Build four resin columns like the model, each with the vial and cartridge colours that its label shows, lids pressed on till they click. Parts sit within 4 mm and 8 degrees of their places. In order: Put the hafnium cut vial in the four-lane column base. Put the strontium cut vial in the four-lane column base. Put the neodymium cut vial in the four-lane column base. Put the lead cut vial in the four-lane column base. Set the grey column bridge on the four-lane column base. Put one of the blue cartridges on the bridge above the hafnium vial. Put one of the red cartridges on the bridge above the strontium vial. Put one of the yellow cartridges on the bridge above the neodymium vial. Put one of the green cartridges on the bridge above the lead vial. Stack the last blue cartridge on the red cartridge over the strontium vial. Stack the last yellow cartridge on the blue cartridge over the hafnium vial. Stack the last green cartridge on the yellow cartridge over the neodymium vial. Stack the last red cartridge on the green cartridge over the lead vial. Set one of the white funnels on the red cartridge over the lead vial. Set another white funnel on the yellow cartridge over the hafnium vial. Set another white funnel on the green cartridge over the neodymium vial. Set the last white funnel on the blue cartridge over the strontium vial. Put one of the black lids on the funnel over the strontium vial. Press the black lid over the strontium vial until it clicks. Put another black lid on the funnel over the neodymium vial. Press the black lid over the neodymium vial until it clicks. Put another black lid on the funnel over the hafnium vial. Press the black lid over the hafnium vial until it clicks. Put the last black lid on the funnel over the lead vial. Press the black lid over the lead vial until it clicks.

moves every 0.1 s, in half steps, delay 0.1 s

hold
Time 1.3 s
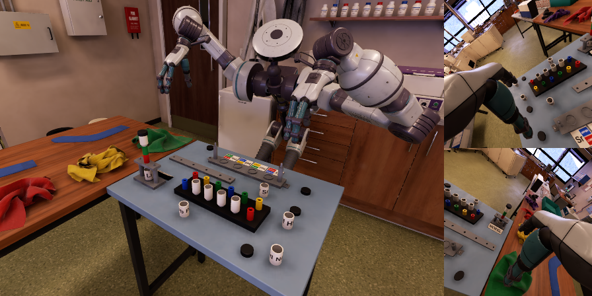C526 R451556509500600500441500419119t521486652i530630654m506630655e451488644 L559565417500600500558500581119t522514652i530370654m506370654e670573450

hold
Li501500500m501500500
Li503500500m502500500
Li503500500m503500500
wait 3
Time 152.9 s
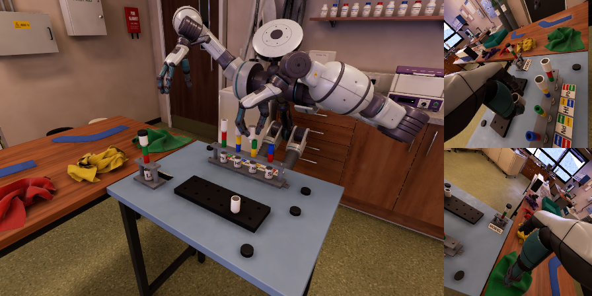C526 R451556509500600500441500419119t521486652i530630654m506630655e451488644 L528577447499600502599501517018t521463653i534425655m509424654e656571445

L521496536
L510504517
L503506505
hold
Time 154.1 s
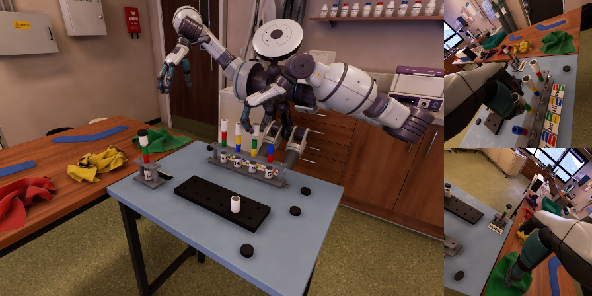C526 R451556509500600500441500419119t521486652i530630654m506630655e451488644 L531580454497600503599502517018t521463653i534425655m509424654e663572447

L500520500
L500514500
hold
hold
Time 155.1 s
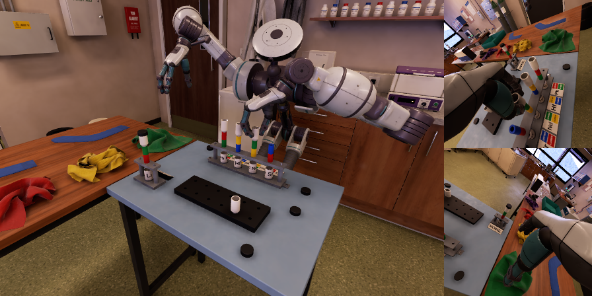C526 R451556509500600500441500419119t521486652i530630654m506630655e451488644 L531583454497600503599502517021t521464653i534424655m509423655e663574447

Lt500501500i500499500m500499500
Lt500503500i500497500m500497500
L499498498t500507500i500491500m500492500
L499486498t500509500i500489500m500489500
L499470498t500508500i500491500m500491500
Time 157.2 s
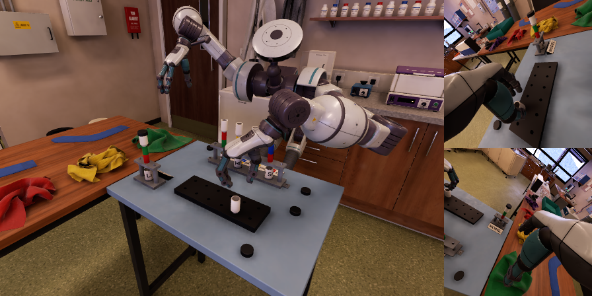C526 R451556509500600500441500419119t521486652i530630654m506630655e451488644 L513601398500600502599500517044t521474653i534410655m509410655e639580441

L489564469497500499500e489518501
L496552489e499520503
L500534500e505512501
L503516501e505508501
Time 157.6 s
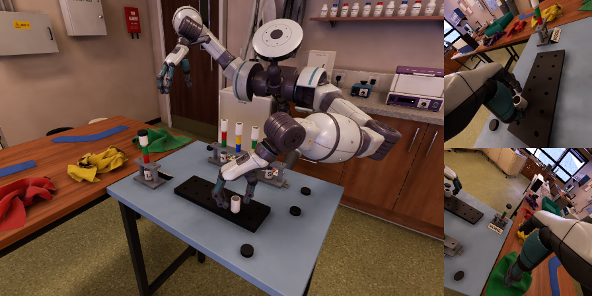C526 R451556509500600500441500419119t521486652i530630654m506630655e451488644 L511614392500600501599500517044t521474653i534410655m509410655e636585441

L500504500e503502501
hold
hold
hold
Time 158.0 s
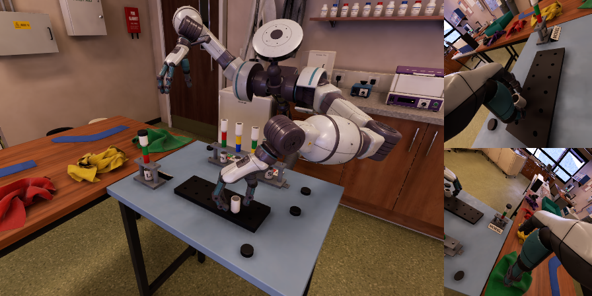C526 R451556509500600500441500419119t521486652i530630654m506630655e451488644 L511615392500600500599500517044t521474653i534410655m509410655e636586441

hold
L502502499t500495500i500505500m500504500
L500504500498500501500t500494500i500507500m500505500
L500504500t500494500i500507500m500505500
Lt500496500i500507499m500505500
Lt500496500i500507499m500505500
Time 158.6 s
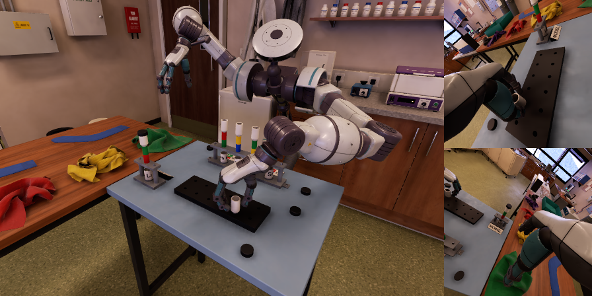C526 R451556509500600500441500419119t521486652i530630654m506630655e451488644 L512616392499600499599501517031t521468653i534418655m509415655e637586442

Lt500496500i500506500m500505500
Lt500496500i500504500m500505500
L500498500t500496500i500505500m500505500
L500486500t500501500i499500500m500505500
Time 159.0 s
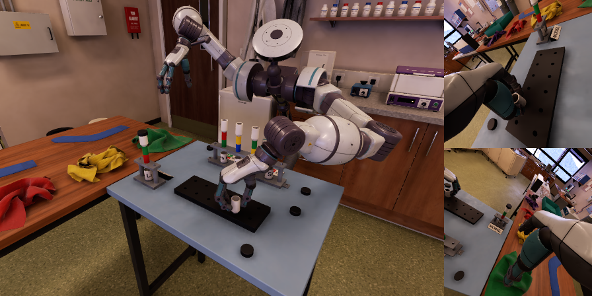C526 R451556509500600500441500419119t521486652i530630654m506630655e451488644 L512616392499600499599501517022t521465653i534424655m509421655e637586442

L501472502i500499500m500506500
L505452509t501493499i499504499m500502499
L512438521t501485497i499507498m500503498
L528430541502500499500
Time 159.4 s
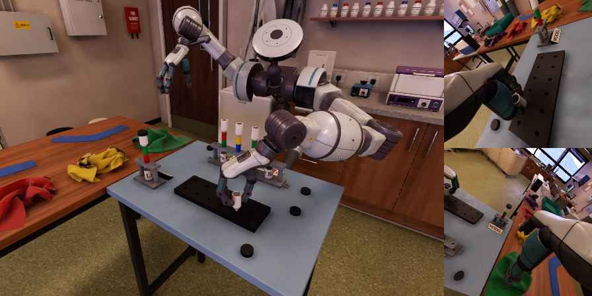C526 R451556509500600500441500419119t521486652i530630654m506630655e451488644 L512610393499600499599501517021t521466654i534424655m509425655e637584441

L543430563t501486496i499507498m499505497e552474507
L552438574503500501500t502485496i499508498m499506497e563474510
L554444578t502483495i499509497m499507497e565480513
L555450579t502482495i498510497m500508497e561478514
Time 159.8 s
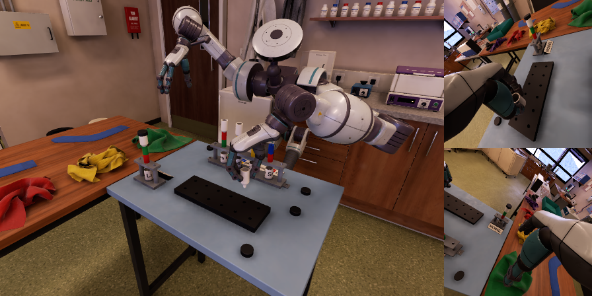C526 R451556509500600500441500419119t521486652i530630654m506630655e451488644 L522594407499600500599501517018t521463653i534425655m509424654e650578443

L554452582504500500500t502481494i498511496
L555456584
L557456583
L556460581
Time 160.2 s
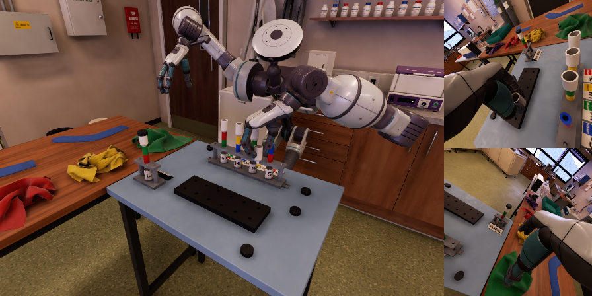C526 R451556509500600500441500419119t521486652i530630654m506630655e451489644 L533584425499600501599501517018t521463653i534425655m509424654e663574447

L553466576504502500500e551480521
L544476565
L533484550
L521496532503500498500
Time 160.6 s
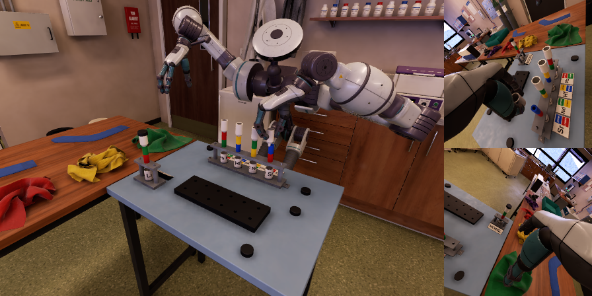C526 R451555509500600500441500419119t521486652i530630654m506630655e451488644 L543577439498600501599501516018t520463653i534425655m509424654e672571451

L511500515
L503502505
hold
hold
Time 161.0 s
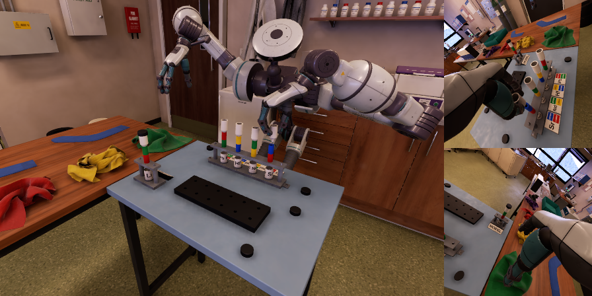C526 R451556509500600500441500419119t521486652i530630654m506630655e451488644 L546577444499600503599500516018t520463653i534425655m509424654e674571452

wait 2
L500506500505500504500
L502510499507500508500
L502510499506500506500
L500508500
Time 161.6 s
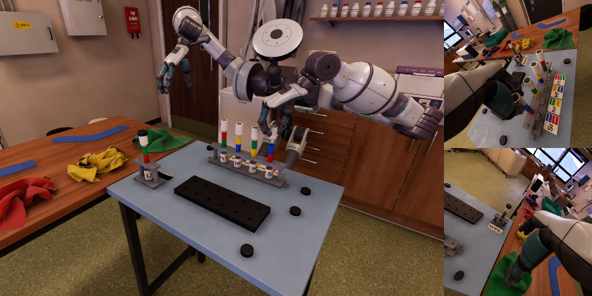C526 R451556509500600500441500419119t521486652i530630654m506630655e451488644 L546578444496600506599503516018t520463653i534425655m509424654e676572453

L498512501t504481495
L500520500
L502522499
L502520499
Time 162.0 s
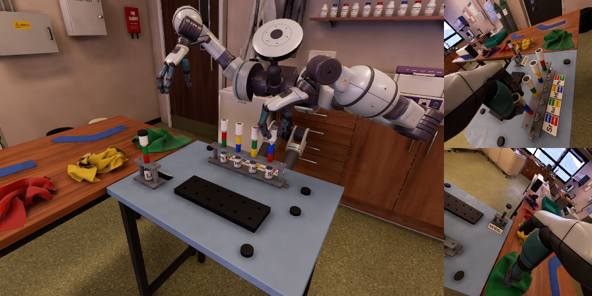C526 R451556509500600500441500419119t521486652i530630654m506630655e451488644 L546581444495600507599503516018t521463653i534425655m509424654e677573453

L502512499
hold
hold
hold
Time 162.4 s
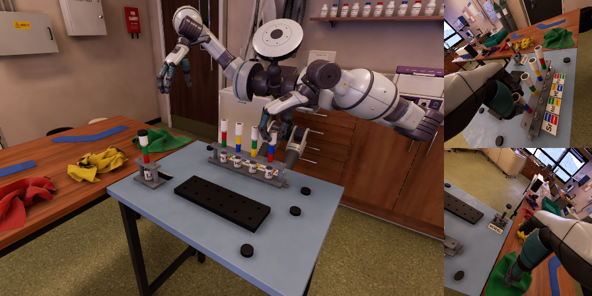C526 R451556509500600500441500419119t521486652i530630654m506630655e451488644 L546583444495600506599504516018t521463653i534425655m509424654e678574454

L500504500t502486496i498508497m499506497
L500502500t501495499i499503499m500502499
Lt500501500i500499500m500499500
hold
Li500499500m500499500
L500500500t500501500m500499500
Lt500503500i500497500m500497500
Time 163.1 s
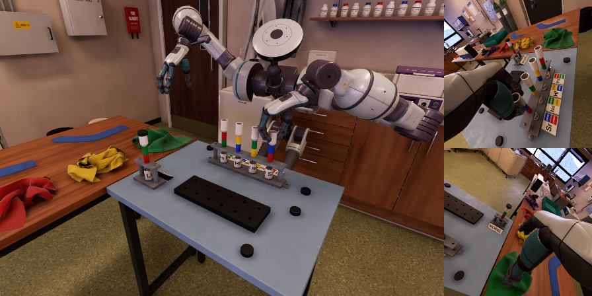C526 R451556509500600500441500419119t521486652i530630654m506630655e451488644 L546583444495600507599503516022t521465653i534423655m509422654e678574454

L500498500t500507500i500491500m500492500
L500486500t500509500i500489500m500489500
L502470499t500509500i500489500m500489500
L507452496t500508500i500491500m500491500
L513444490t500505500e496476498
